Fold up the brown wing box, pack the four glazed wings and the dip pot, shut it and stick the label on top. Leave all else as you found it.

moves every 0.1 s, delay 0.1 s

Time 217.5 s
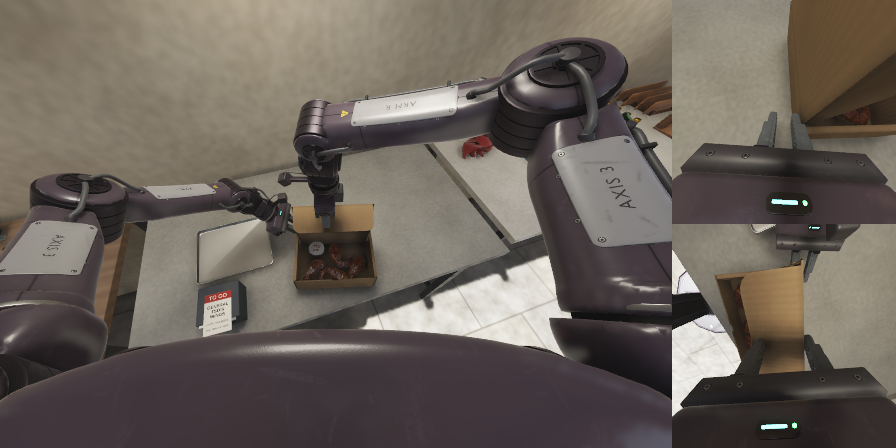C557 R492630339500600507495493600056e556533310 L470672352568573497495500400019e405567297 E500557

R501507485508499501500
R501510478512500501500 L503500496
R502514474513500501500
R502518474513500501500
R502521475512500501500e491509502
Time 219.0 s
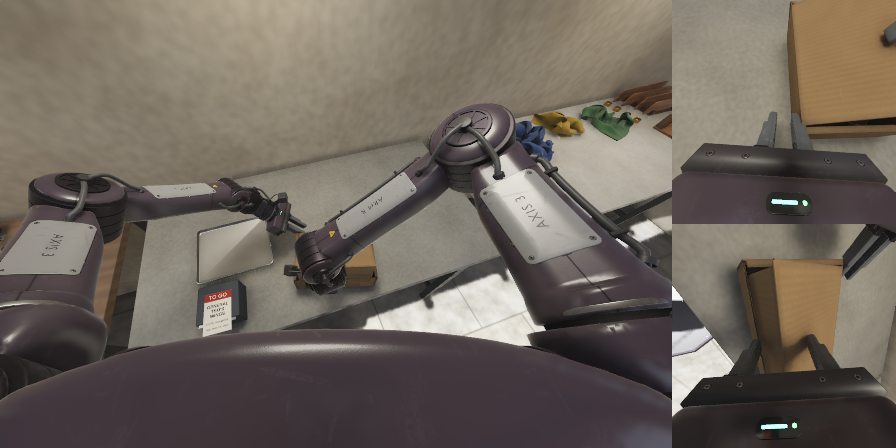C557 R493660312498591541495459591071e546550311 L471671352569573497495500400019e405567297 E500557

R501512489481500499500e514507501
R501514493482500499500e510509500
R501513496488500500500e506508500
R501512498494500500500
R501510498
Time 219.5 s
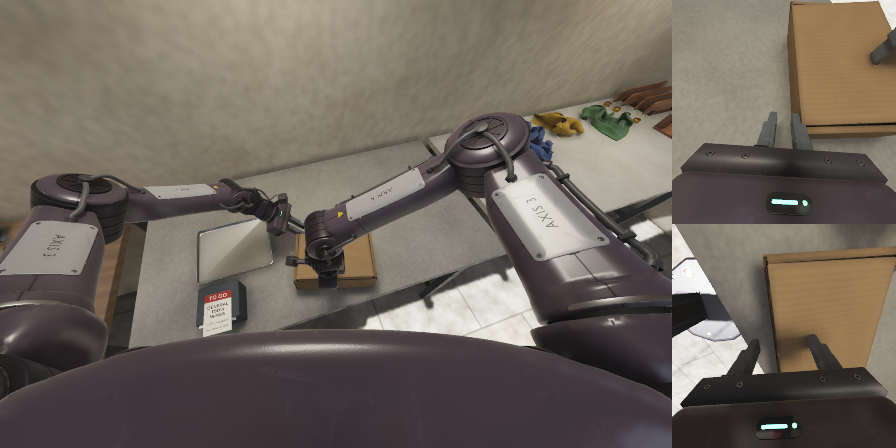C557 R493666309499599513495487599071e552553311 L470672352568573497495500400019e404567297 E500557

hold
hold
hold
R501489499 L500488501
R503477500499499500494 L498473503
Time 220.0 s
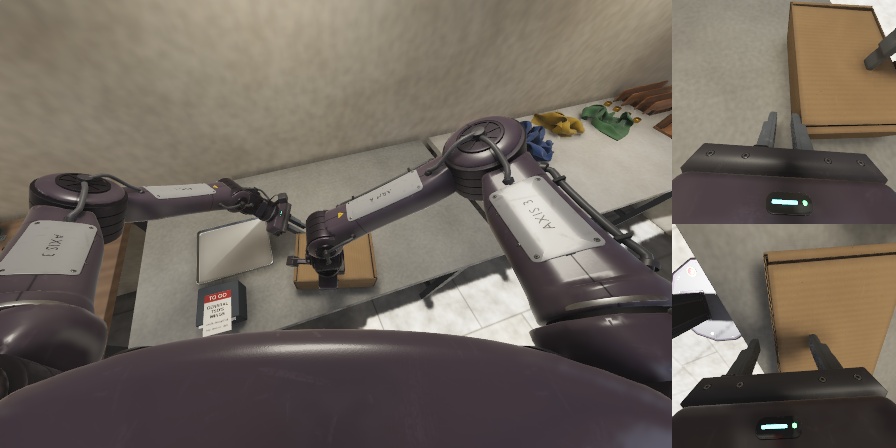C557 R493668308500599511495489599071e552554311 L471672352569573496495500400020e404567297 E500557

R509468505499500502500 L494459505502499501500
R517467509498500505484 L491456500503498503500
R527474515497499508500e551478494 L486470482507495506500
R534484519497499511490 L483489464512492508500
R536488521496500511500 L481499455514491509500
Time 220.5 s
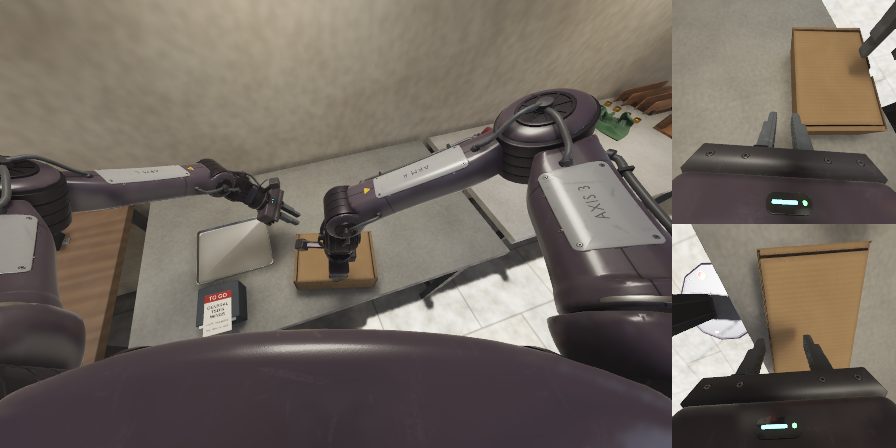C557 R500654312492599508494492600054e568544310 L466655350565576504499506400020e393554290 E500557

R536488521496500511490 L481501453514491510500e464503452
R536488521496499511500 L480502453514491510500e469508449
R535489520496499511495 L480502454514491510503e475509448
R528490518497500509500 L481501455514491510500e480506449
R521493512498500506500 L481502455514491510500e485504451
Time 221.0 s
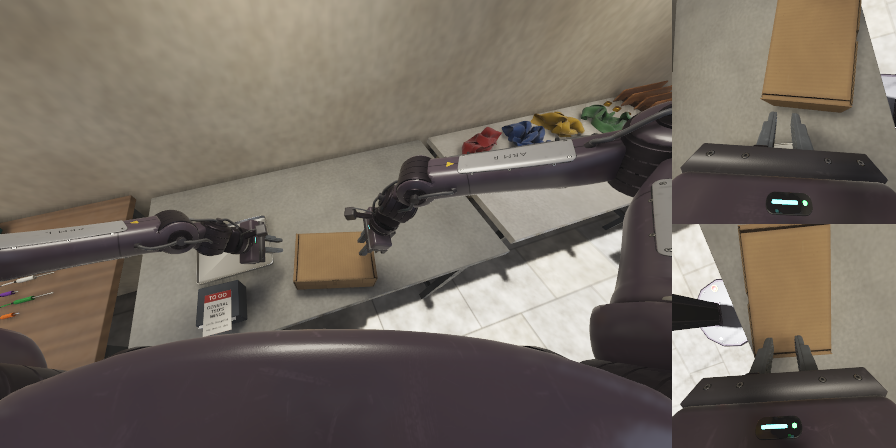C557 R519648325471596500494498600030e597541298 L455655326547581535512533406020e373555263 E500557

R511496506 L481501456514491509500e490501456
R503499501500500501500 L481501458514491509500e495501465
L481501461513492509500e499505479
L482500463512493508500
L484500465512493508500
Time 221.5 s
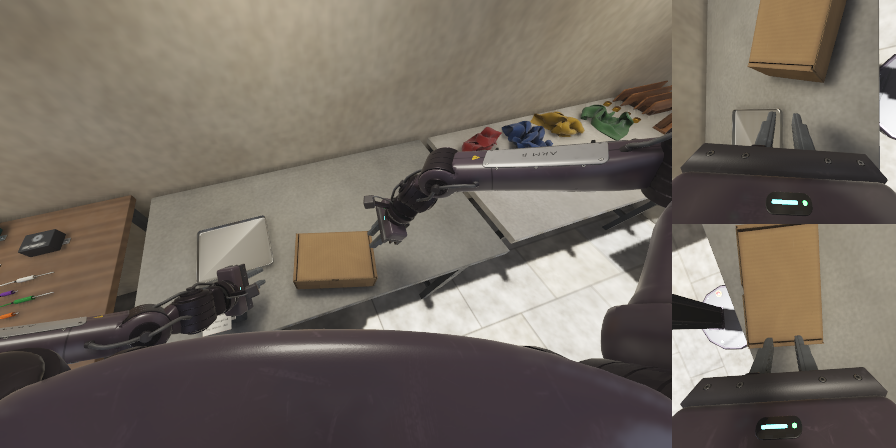C557 R524646329466594498494500600030e602541295 L444655303524575561519558421023e368556241 E500557

L485500465512493508500e506532505
L484500464512493508500e509540500
L486499468510493507500e510538497
L492499479507495505500
L497499487506497503500e506519491
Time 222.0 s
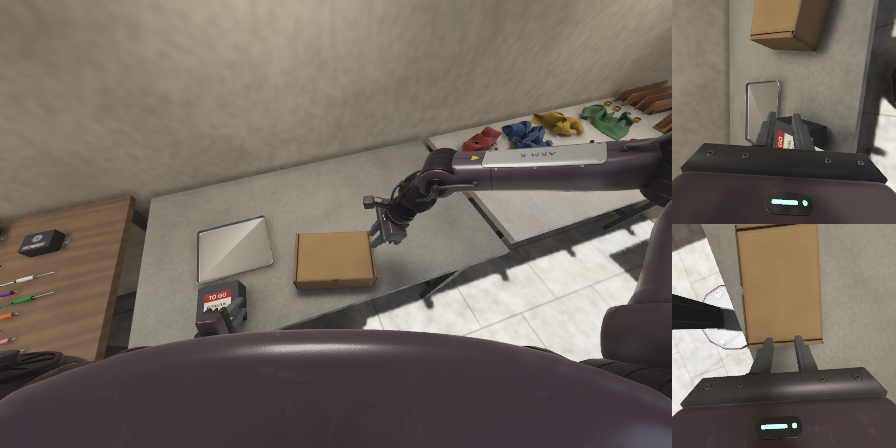C557 R524646329466594498494500600030e602541295 L435655283505564576518574436023e371571240 E500557

L497500488505498502500e503511479
L496500488504498502500e503506472
L495499487504498503500e503504470
L496499486504498503500e504503470
L495499485504497503500e505502469
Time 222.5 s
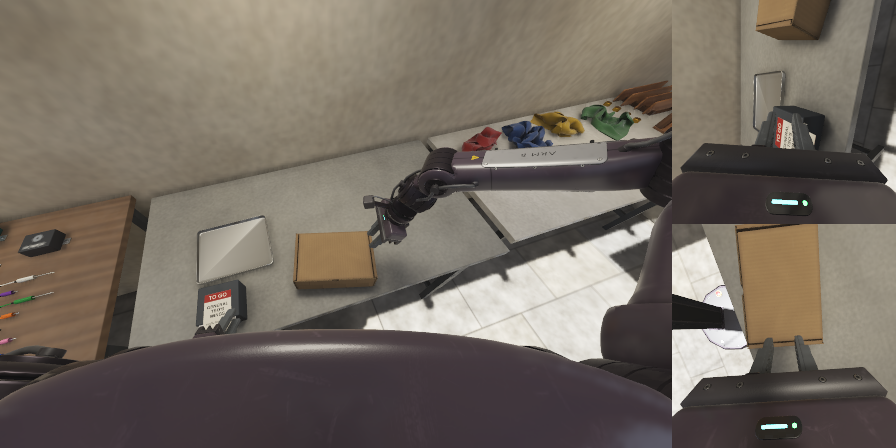C557 R524646329466594498494500600030e602541295 L432655277498558582517581444023e373577229 E500557

L493499483505496503500e508501464
L491500479506496504500e511501460
L491499477506496505500e514500459
L490499477507496505503e516499460
L487503474509494506500e523501456
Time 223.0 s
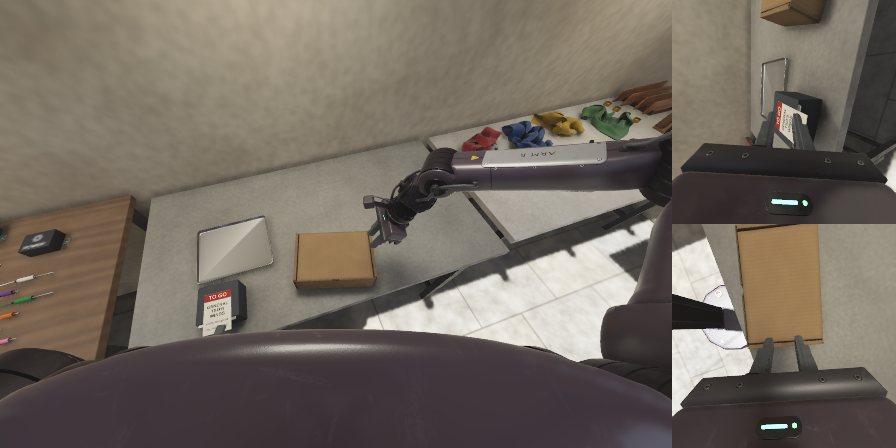C557 R524646329466594498494500600030e602541295 L428655268489549586515587453023e379577209 E500557

L483509469511492508500e535505449
L485515477509494506500e535507458
L491520495504497503500e524508477
L496516506e512506491
L499507505
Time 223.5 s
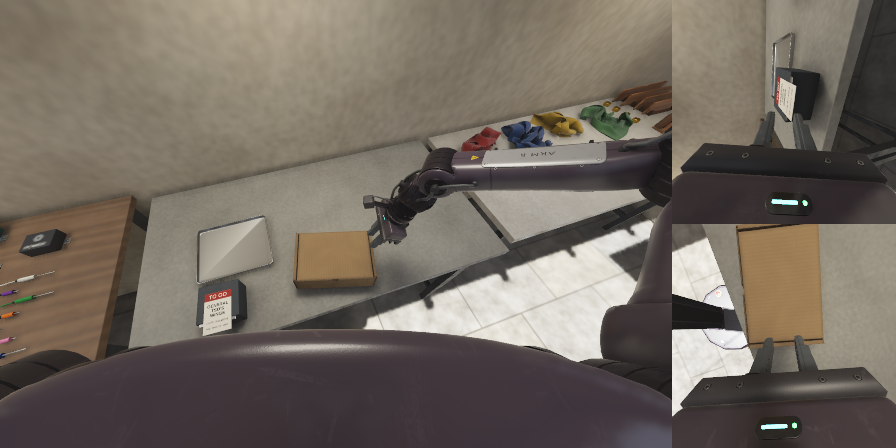C557 R524646329466594498494500600030e602541296 L421661258476534591509594467026e393580189 E500557

hold
hold
hold
hold
hold
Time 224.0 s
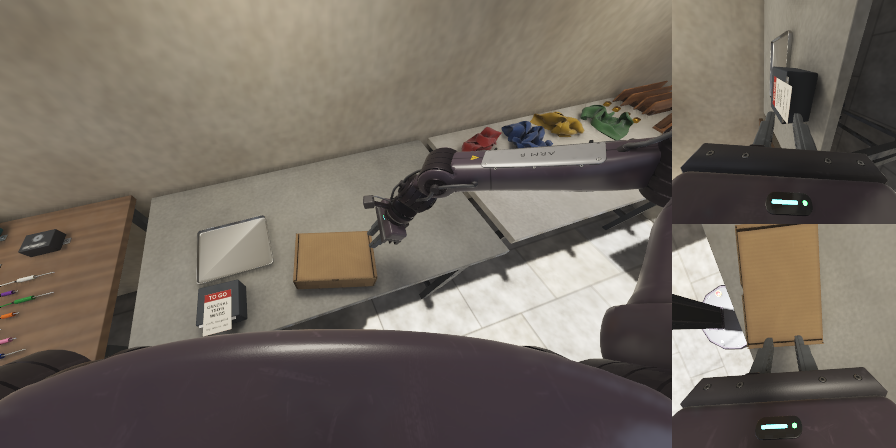C557 R524646329466594498494500600030e602541296 L420663258475534591509594467026e395580188 E500557

R499500500
hold
L500500499
hold
hold
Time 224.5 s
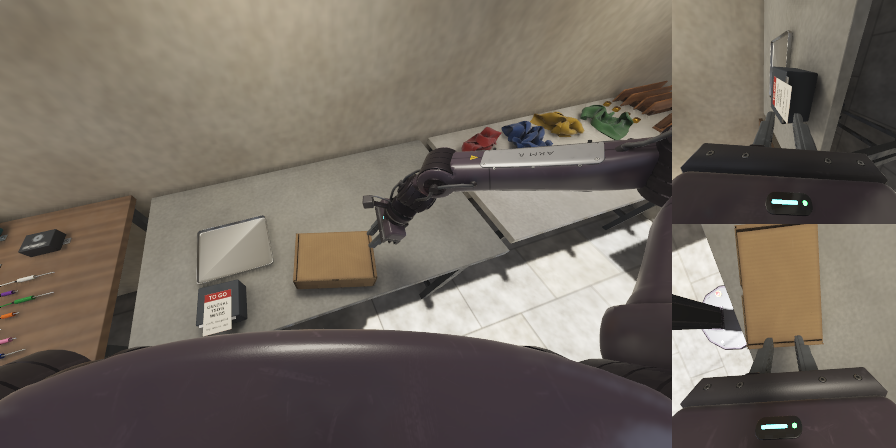C557 R524646329466594498494500600030e602541296 L420663258475534591509594467026e395580188 E500557

L499505505
L496510511
L494513517500501500500
L493514519
L494510518
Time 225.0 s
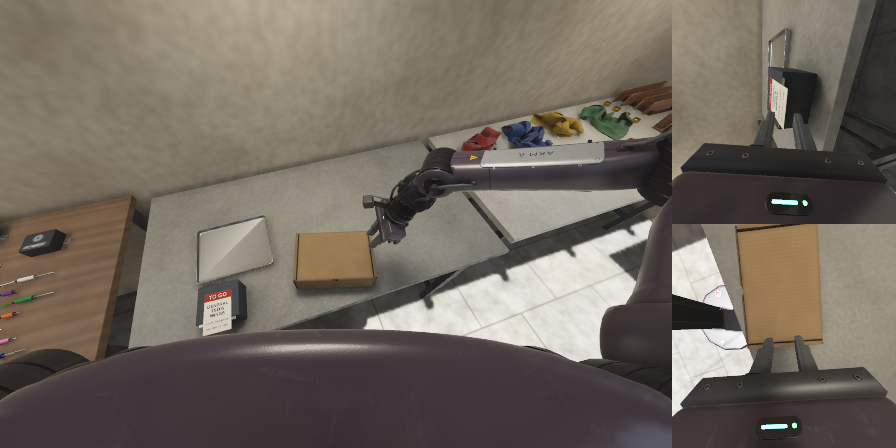C557 R524646329466594498494500600030e601541296 L418667264476534591509594467026e395583189 E500557

L496504516
L497500512
R501499499 L498500508
L499500504
hold
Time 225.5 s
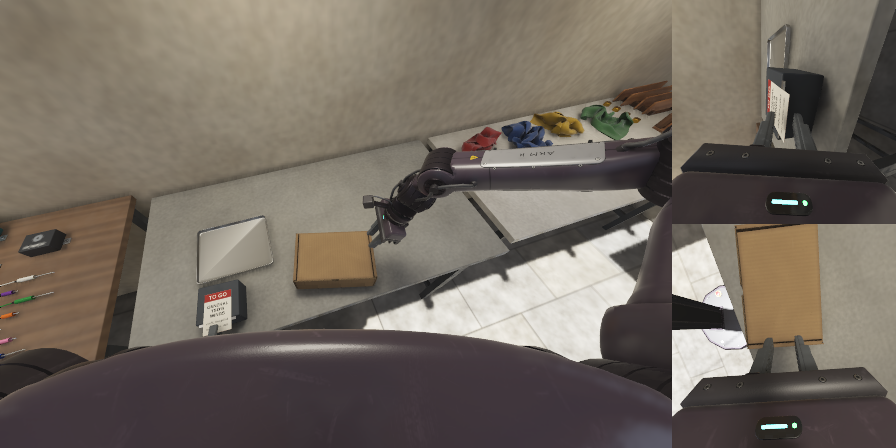C557 R524646329466594498494500600030e602541296 L416670272476534591509594467026e394586192 E500557

hold
L500499499500500500474
hold
hold
hold
hold
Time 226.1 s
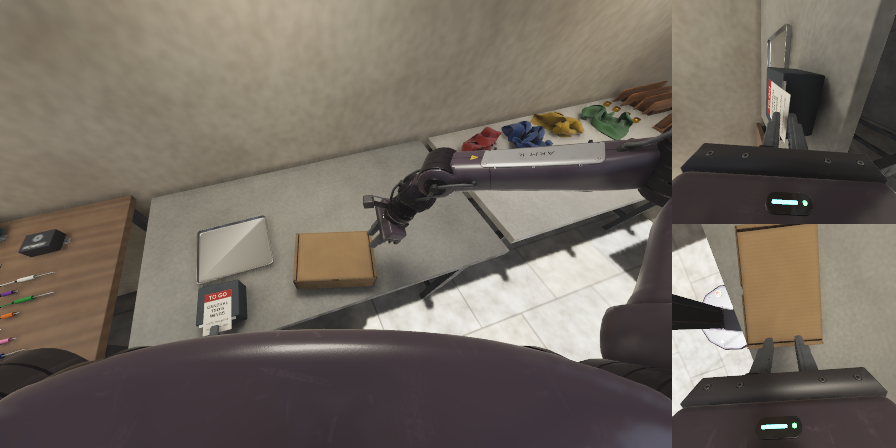C557 R524646329466594498494500600030e602541296 L416669272476534591509594467004e394586193 E500557

hold
L501505498
hold
hold
hold
